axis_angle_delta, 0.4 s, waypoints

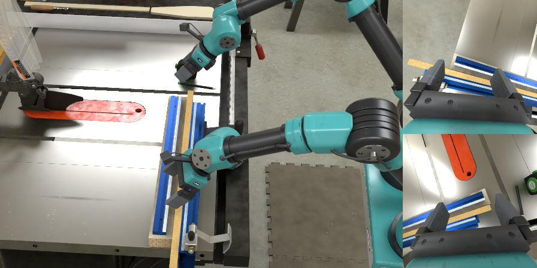R 756 -269 187, 66 0 -75, -12 -99 -10, 94. L 710 260 188, 64 6 -77, 22 -97 11, 94. Camera 522 1397 1350, 8 -76 -65, -99 -13 3

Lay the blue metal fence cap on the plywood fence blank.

right position: -1.5 -0.2 0.9; rotation: -0.02 0.99 0.12 0.2
left position: -1.4 -0.1 0.9; rotation: -0.22 0.96 -0.16 0.2
